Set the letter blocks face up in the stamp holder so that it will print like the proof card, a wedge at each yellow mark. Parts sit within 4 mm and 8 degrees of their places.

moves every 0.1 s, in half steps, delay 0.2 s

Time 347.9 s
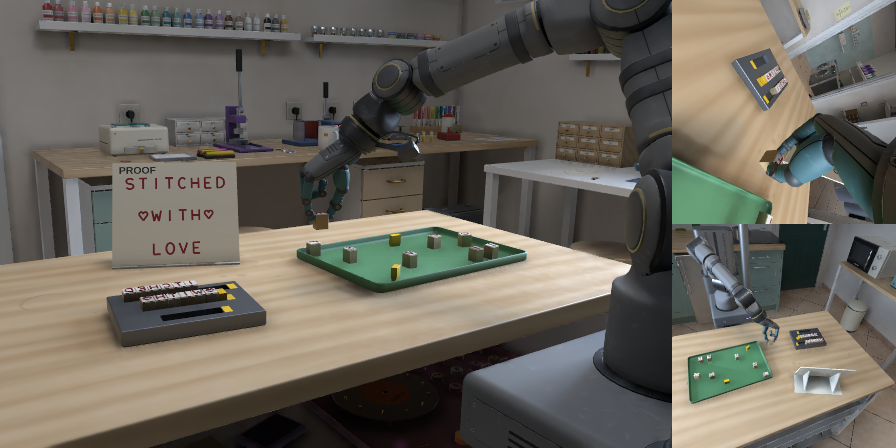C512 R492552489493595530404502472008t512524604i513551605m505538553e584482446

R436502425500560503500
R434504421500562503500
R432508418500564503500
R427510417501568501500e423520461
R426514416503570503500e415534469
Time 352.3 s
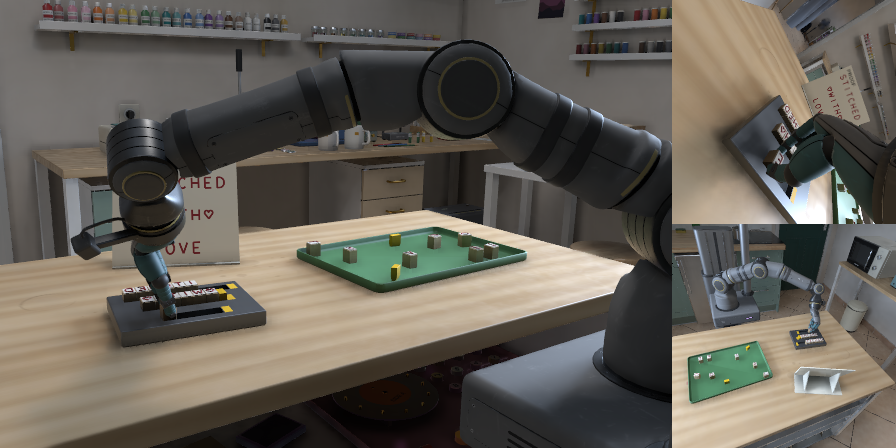C512 R449569438524597510456501590008t512524604i513551605m505538553e529505413

hold
R501500501t501510497i502490497
Rt500503499i500497499
Rt500499500i500501500
Rt500499500i500501500
R501490501t500498500i500502500
R503476503t500498500i500502500
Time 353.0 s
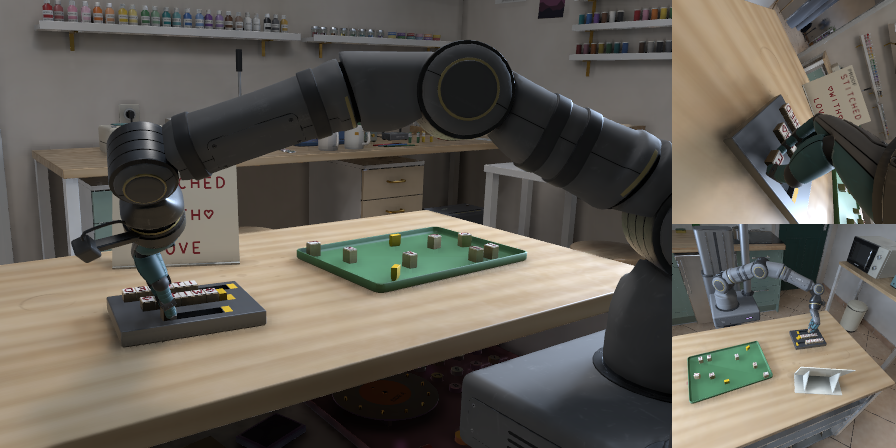C512 R449570438524597510456501590009t512523604i513553606m505538553e529505413

R509456508t500495500i500507500m500500502
R520444520500500503500i500506500m500498503
R548454548499498504500t501498500m500498506
R580474576497496506500i500501499m500499506
R605492596496494507500m500500505
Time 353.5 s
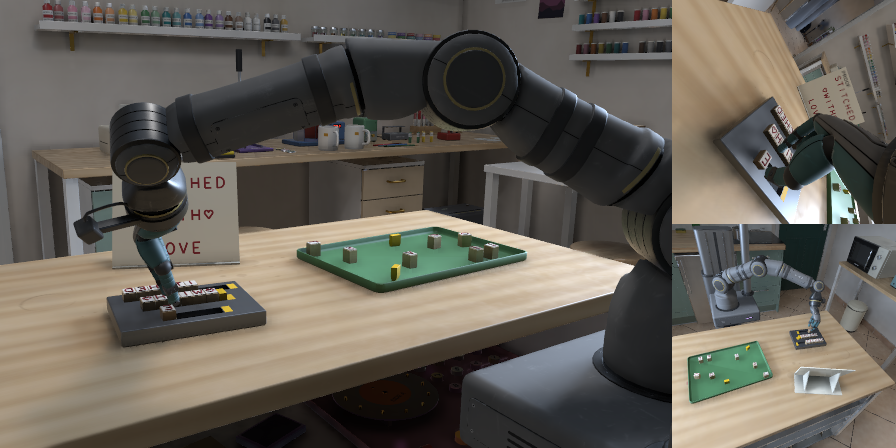C512 R451564439524597511456501590017t512519604i513559606m505537554e531502413

R618498605494494509500m500501504
R622502610494494509500
R625504610494496509500
R626504608494496509500
R628504607494494509500
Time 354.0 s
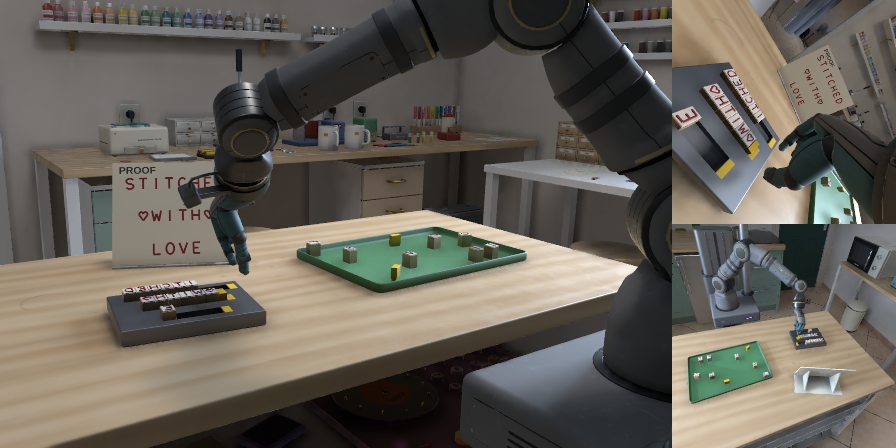C512 R471561458517598509452501588017t513519604i513560605m505536562e549483420

R629504605494494509500
R631504604494494509500
R631504601494494509500
R631504601493494510500
R631504601493494510500
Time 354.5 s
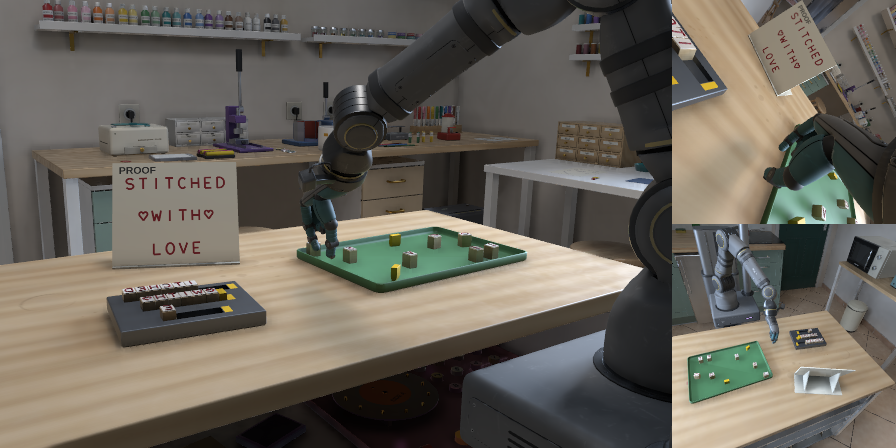C512 R498562481510599505449501586017t513519604i513560605m505537562e567475422

R628502598494494509500
R612502586496494507500
R591500567497496506500
R563500548497496506500
R541502529
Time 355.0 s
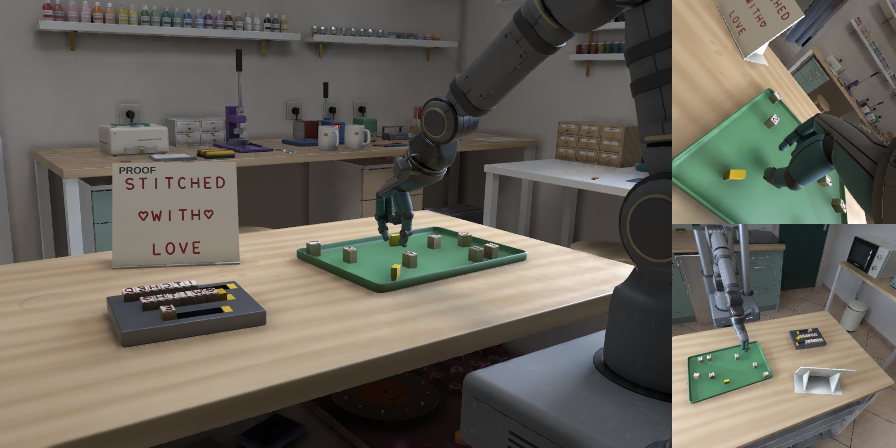C512 R525563501503600500445501583017t513519604i513560605m505537562e578473427

R523502517
R513500510
hold
hold
R501500501
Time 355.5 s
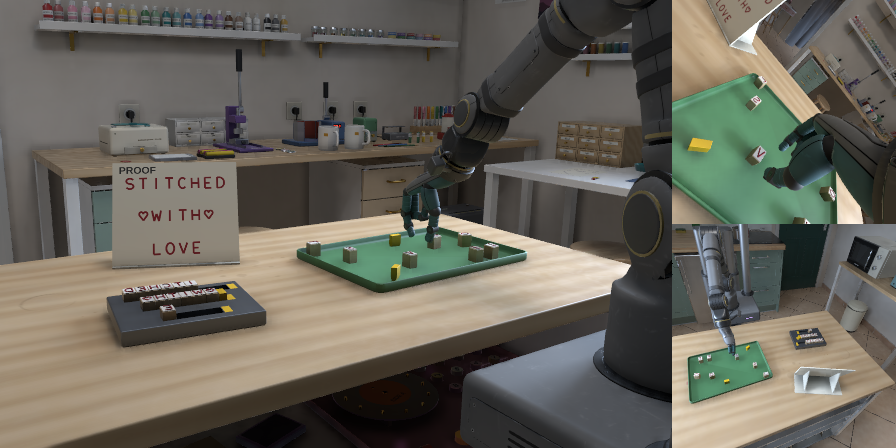C512 R534563508501600499443501582017t513519604i513560605m505537562e582474430

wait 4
R500500500
hold
hold
R490506499
R482512496
R476520493
R476526493
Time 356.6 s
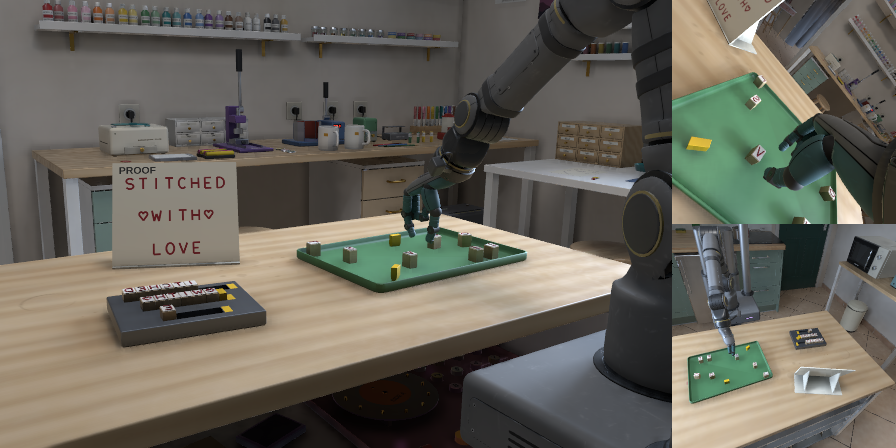C512 R534564508501600499443501582017t513519604i513560605m505537562e581474430

R484530496
R493530499
R497524500
R500514500
R500508500
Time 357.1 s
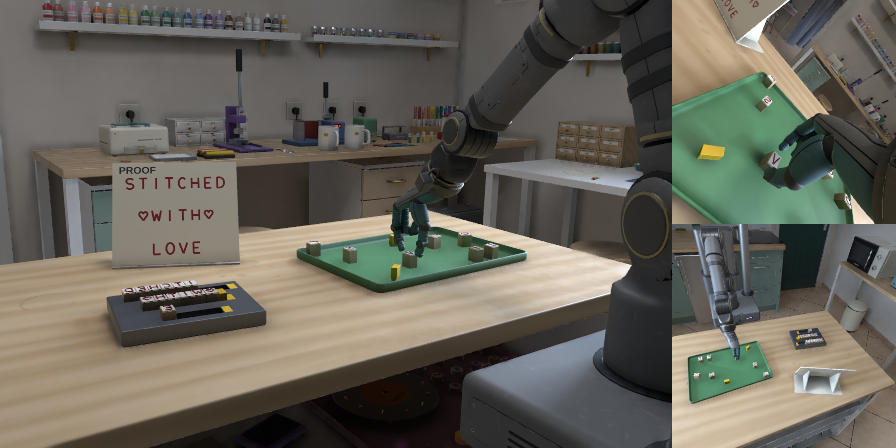C512 R530570507501600499443501582017t513519604i513560605m505537562e579475433

hold
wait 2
Rt500502500i500499500
R501502501t500504500i500497500
Rt500504500
Rt500504500i500497500
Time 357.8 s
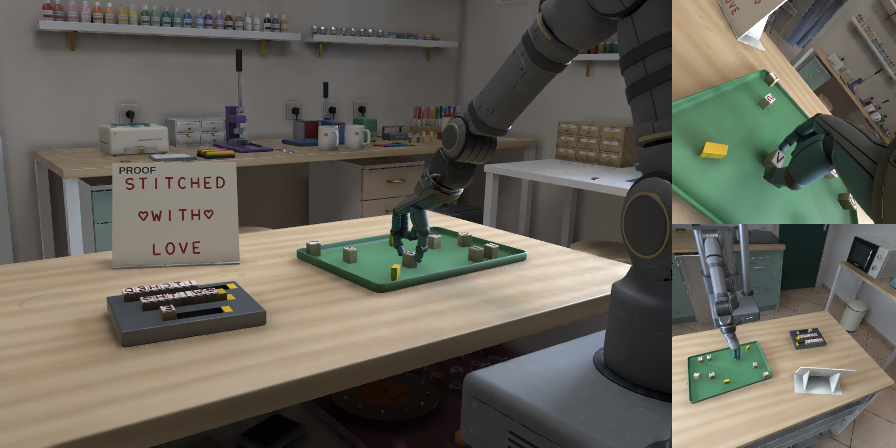C512 R530571507501600499443501582016t513519604i513560605m505537562e579476434

Rt500504500i500497500
R500498500
R500488500t500503500i500497500
R500474500t500503500i500497500
R499452501t500502500i500498500
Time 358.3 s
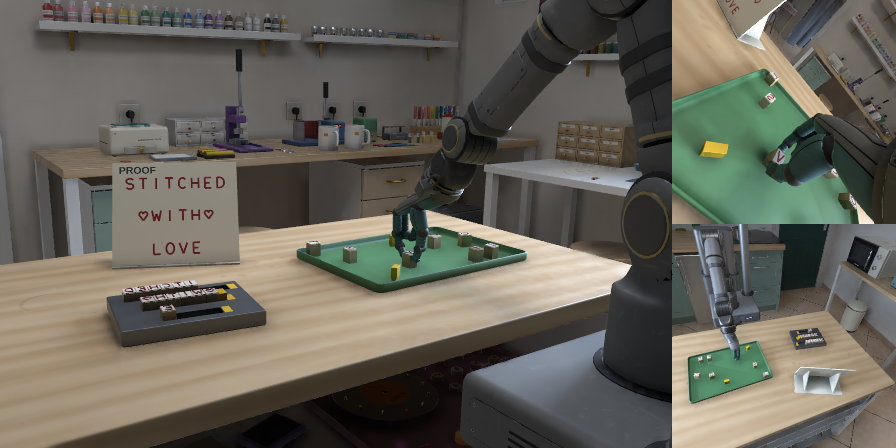C512 R530571507501600499443501582009t513525604i513556605m505537562e579476435

R491434497t500507498i501494498m500500498
R463432480500502500500t501512496i502489496m500500497
R429442461500504500500t501512496i502489496
R395468441500506500500t501512496i502488497m500500497
R377488431500506500500i501488497m500500497
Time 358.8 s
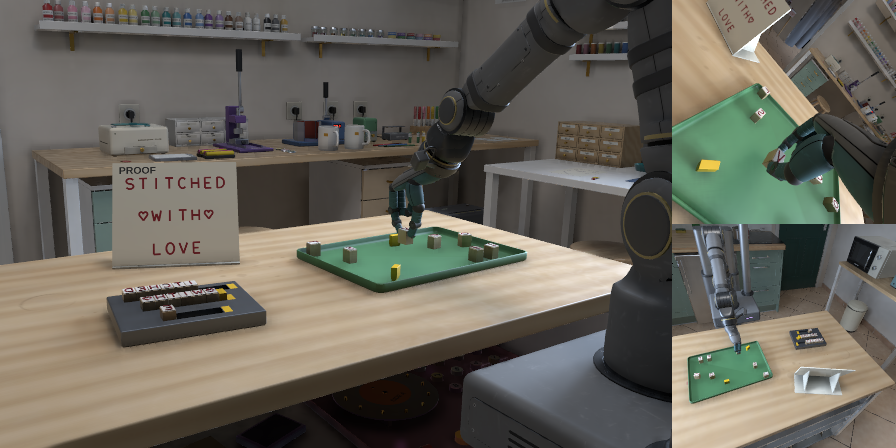C512 R526560505501600499444501583006t513527604i513554605m506537560e579474429

R369502424500506500500
R371506417499508501500m500500497
R375508407500508503500
R379508400500508503500e448514493
R385508395501506501500m500500498
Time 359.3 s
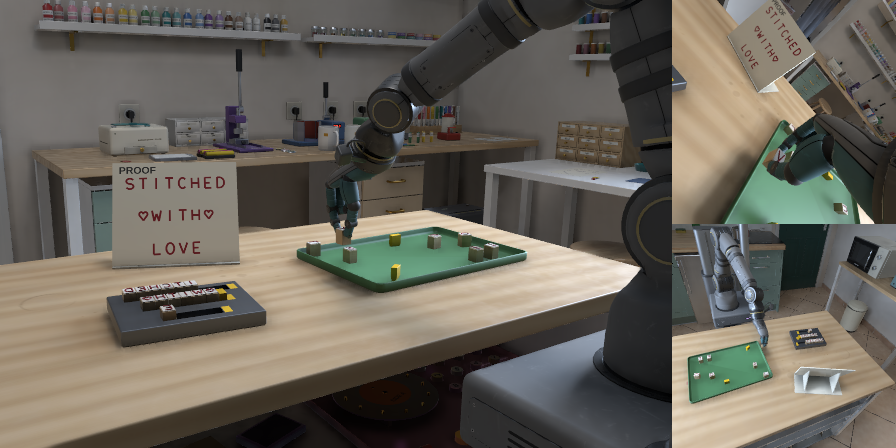C512 R500558489501600499448501585006t513527604i513554605m506537556e571474425

R390506392500506500500
R395506387499506501500
R398506385499506501500m500501499
R400506382500506503500
R406506382501506501500
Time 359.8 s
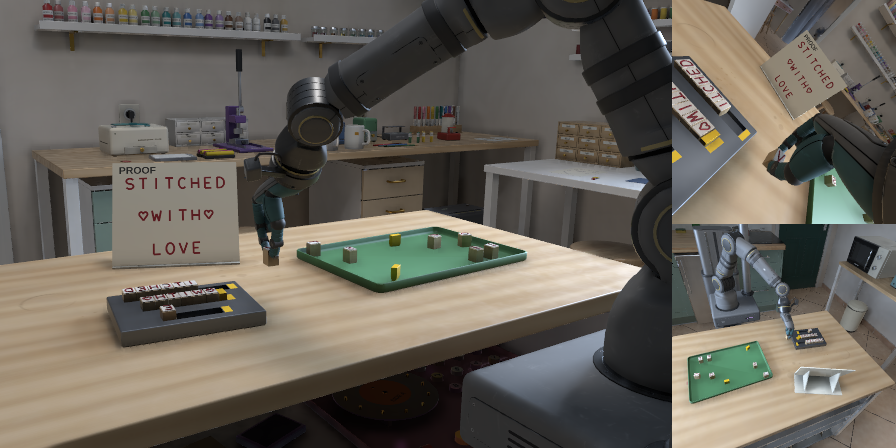C512 R475560466501600499452501588006t513527604i513554605m506537554e559478423

R420506396500506500500
R439504417
R459502445499504501500
R476502465
R487500482
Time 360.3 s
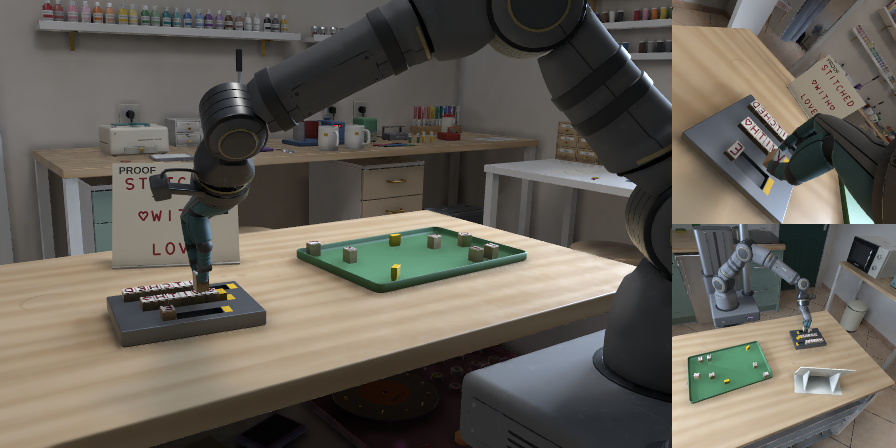C512 R457561443501600499455501590007t513527604i513554605m506538553e546485417

R493500490
hold
hold
hold
hold
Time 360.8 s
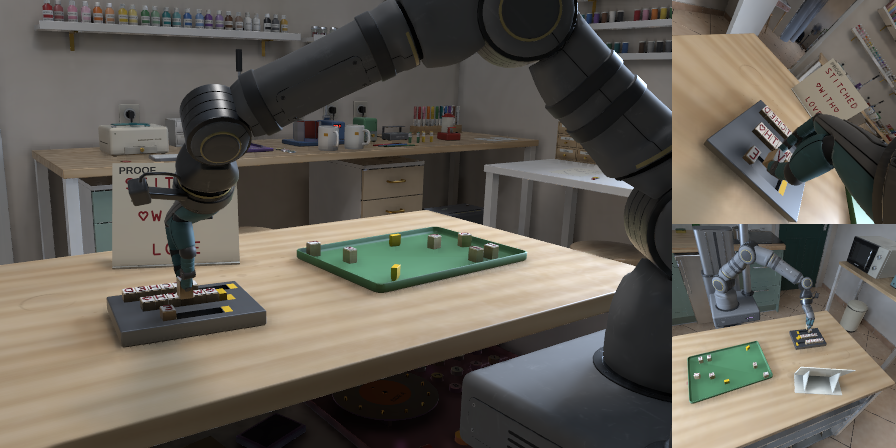C512 R455562439500600499456501590007t513527604i513554605m506538553e543488416

hold
hold
R503498503
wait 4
R500502500499500501500
R500506500497500506500
R499512499
R499512501499500504500
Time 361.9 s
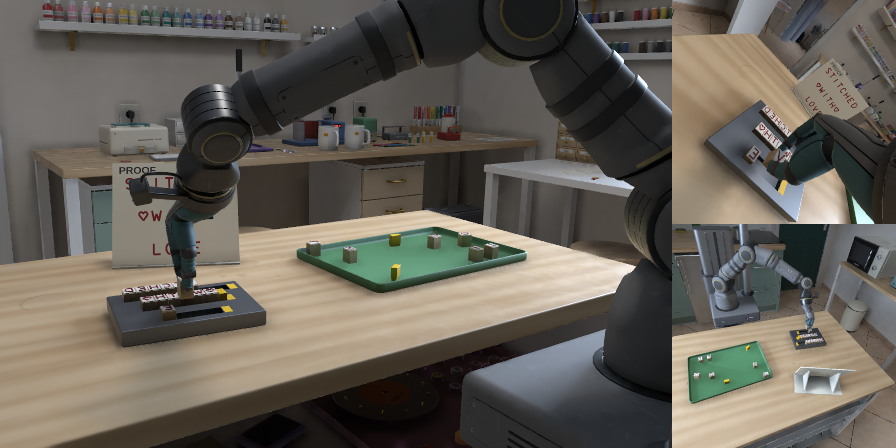C512 R455562439500600499456501590007t513527604i513554605m506538553e543487416

R499514501
R499514501
R500514500
R500512500
R500512500
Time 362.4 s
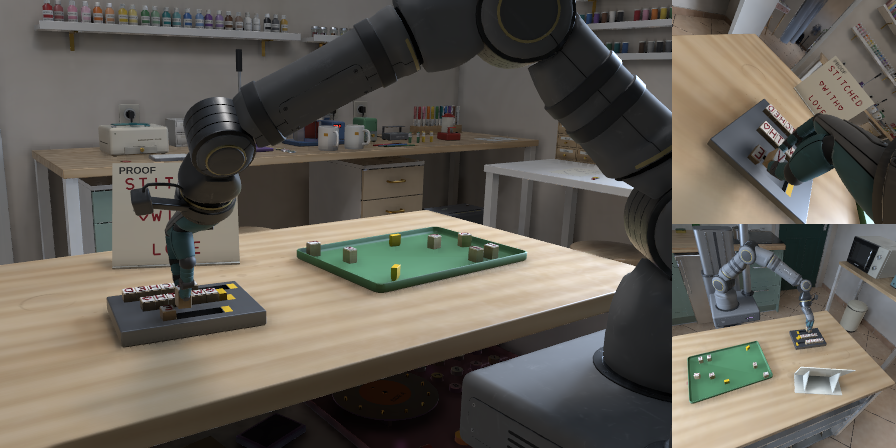C512 R454565439497600498456501590007t513527604i513554605m506538553e542488416

R500510500
R500510500
R501510501
R499512501t500511497i502487496
R499510501
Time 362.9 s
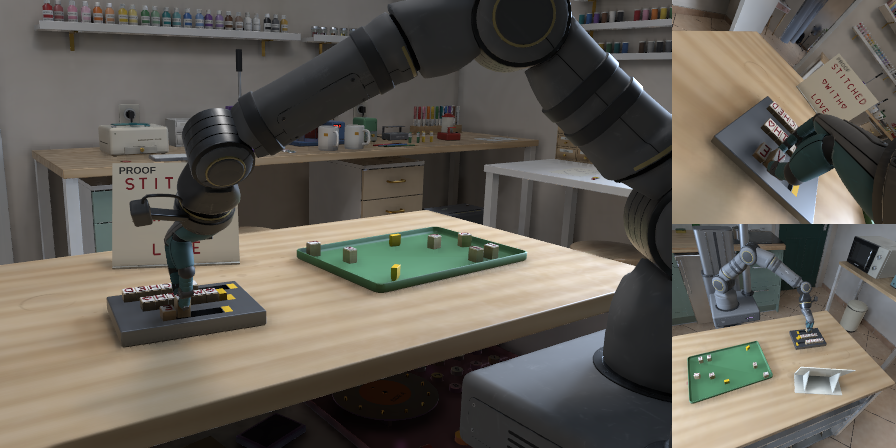C512 R454567439497600498456501590007t513527604i513554605m506538553e541489415

R497508500
hold
hold
R501500501
hold
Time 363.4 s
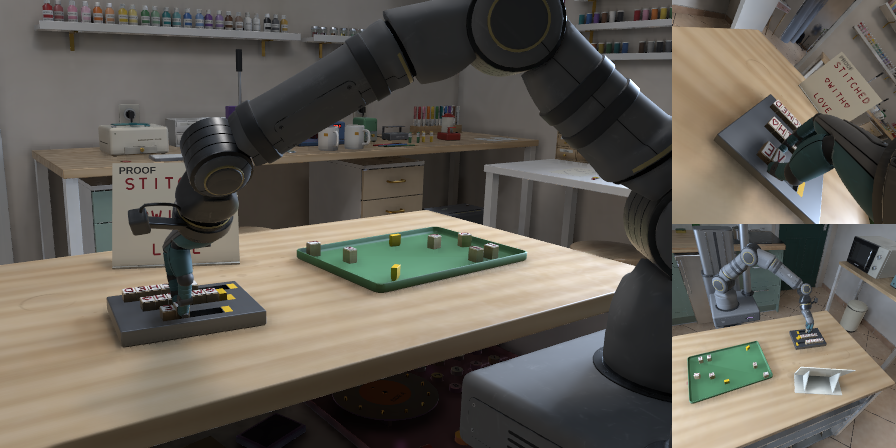C512 R453570439497600498456501590007t513526604i513554605m506538553e540490415

hold
R501500501t501508498i502491498
Rt500502499i500497499
Rt500499500i500501500
Rt500499500i500501500
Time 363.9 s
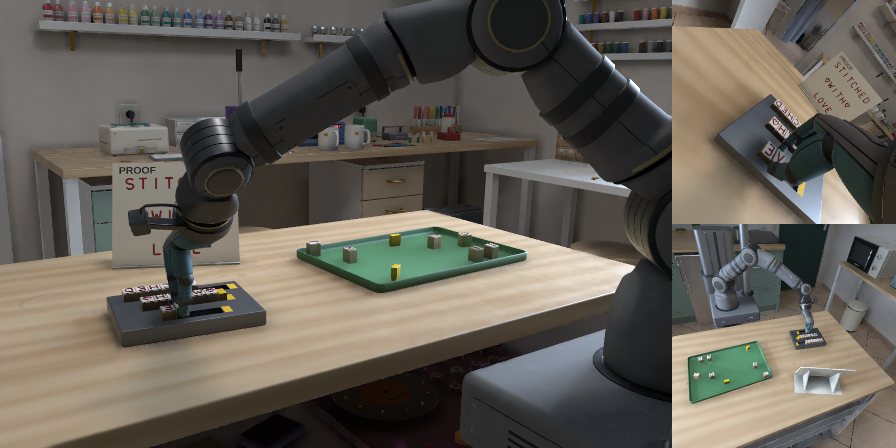C512 R453570439497600498456501590007t513526604i513554605m506538553e540490415

R501490501t500498500i500502500
R503476503t500498500i500502500
R509456508499502501500t500496500i500504500
R517444517500508500500t500496500i500502500m500499502
R543454539500520500500m500500505
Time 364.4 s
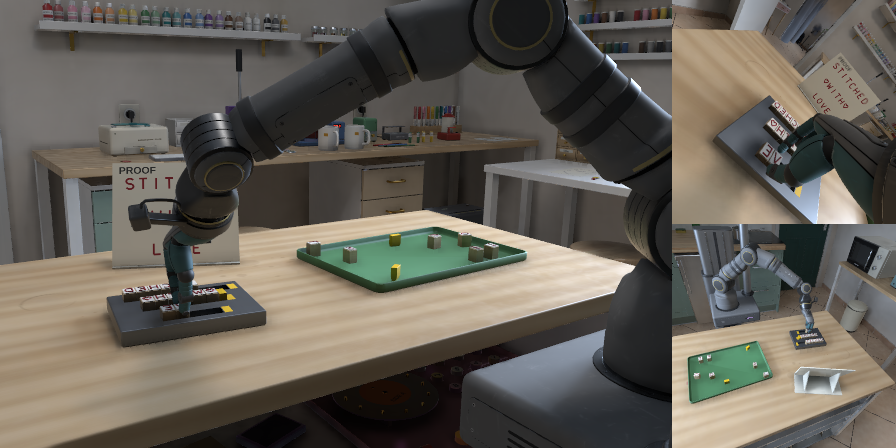C512 R454568439497600498456501590012t512523604i513557605m506538553e541489415

R568474562500530500500i500501500m500500505
R588490582500540500500m500500505
R598498594499546499500m500500504
R602502596500548497500m500499504
R605502598500548497500m500500502
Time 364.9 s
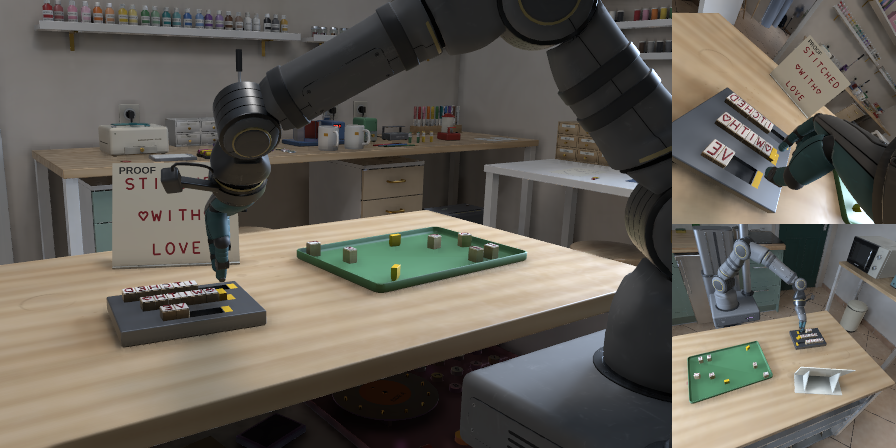C512 R465561450496600498474501597016t512520604i513560605m506537559e548484417

R604502597501548499500
R604502597500548497500m500500501
R604502597500548497500
R604502597500548497500
R604502597500548500500
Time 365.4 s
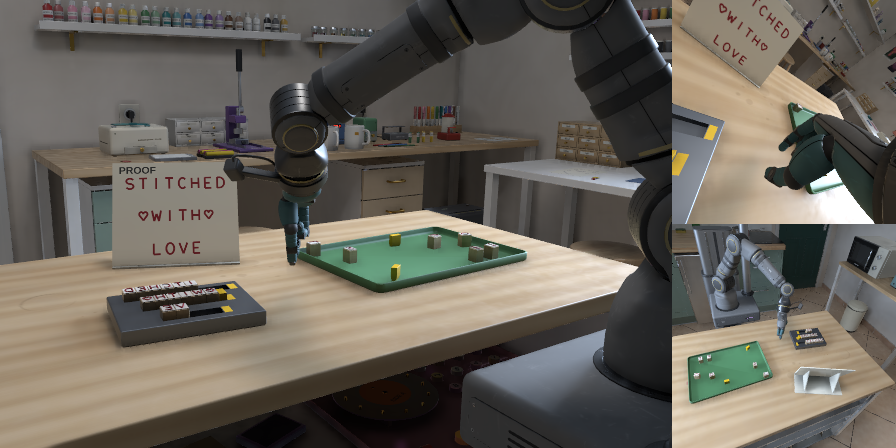C512 R488561471497600499510501599016t512520604i513560605m506537562e555480420

R604504597500548500500
R604502597499548499500
R604502597500548497500
R604502597500548497500
R604502597501548499500
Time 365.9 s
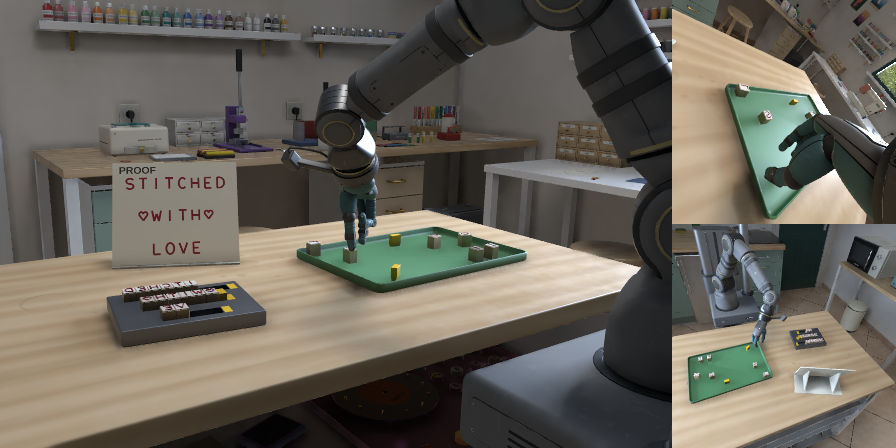C512 R510562492498600500545501589016t512520604i513560605m506536562e558479425

R604502597500546500500
R604502597500546500500
R604502597499548499500
R604502597499548499500
R604504597499548499500
